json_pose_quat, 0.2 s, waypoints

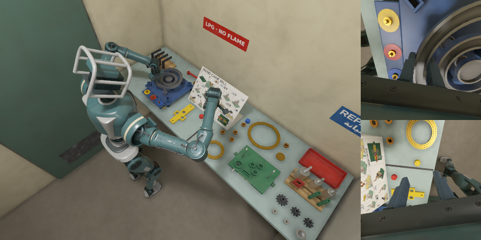R 415 -379 1174, 0 0 -100, -94 -33 0, 46. L 485 217 964, 2 4 -100, 98 -20 1, 22. Base. Camera -160 -760 2153, 37 41 -83, 73 -69 -2
{"right": {"position": [0.415, -0.379, 1.174], "rotation": [0.000, -0.815, 0.580, -0.003], "gripper": 0.046}, "left": {"position": [0.485, 0.217, 0.964], "rotation": [0.009, -0.773, -0.634, -0.020], "gripper": 0.022}, "base": [0.000, 0.000, 0.000]}

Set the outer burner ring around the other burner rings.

{"right": {"position": [0.415, -0.378, 1.173], "rotation": [0.002, -0.814, 0.580, -0.005]}, "left": {"position": [0.486, 0.215, 0.959], "rotation": [0.019, -0.773, -0.634, -0.036], "gripper": 0.001}, "base": [0.000, 0.000, 0.001]}
